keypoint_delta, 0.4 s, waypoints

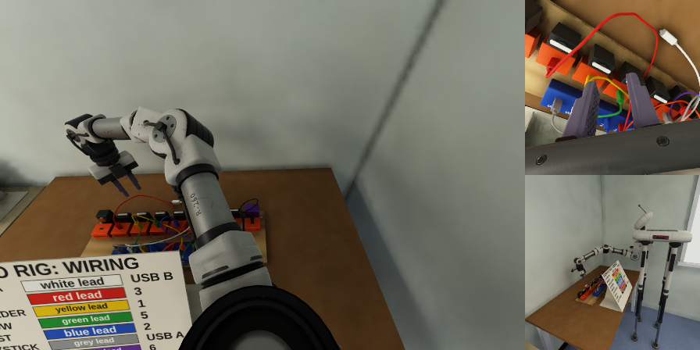R -442 523 433, 13 98 -12, 65 0 76, 30. Base. Camera 1481, 0 72 69, 100 0 0

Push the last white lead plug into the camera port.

R529501536476498495503498458 B500500500
